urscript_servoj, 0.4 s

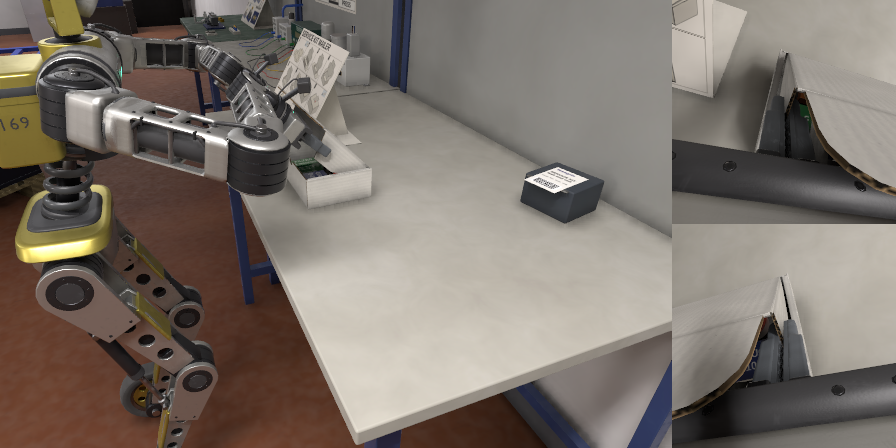R joints 77 40 -83 126 -147 89 86, 483 -113 134, 74 0 -67, -3 -100 -3, 2. L joints 76 36 -84 125 -148 92 88, 482 98 133, 74 1 -67, 5 -100 3, 2. Torso joints 406. Base. Camera 168 -1020 528, 30 80 -52, 93 -36 -1
servoj([1.3376, 0.6946, -1.4567, 2.1976, -2.5666, 1.5599, 1.5011]) # right
rq_move(250) # right
servoj([1.3332, 0.6310, -1.4583, 2.1741, -2.5804, 1.6038, 1.5338]) # left
rq_move(250) # left
set_torso([0.406])
set_base([0.000, 0.000, 0.0000])

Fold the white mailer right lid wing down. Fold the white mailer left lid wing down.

servoj([1.3510, 0.7094, -1.6676, 2.2725, -2.8534, 1.5379, 1.6504]) # right
rq_move(255) # right
servoj([1.3403, 0.6426, -1.6593, 2.2475, -2.8543, 1.5869, 1.6752]) # left
rq_move(255) # left
set_torso([0.405])
set_base([0.000, 0.000, -0.0001])
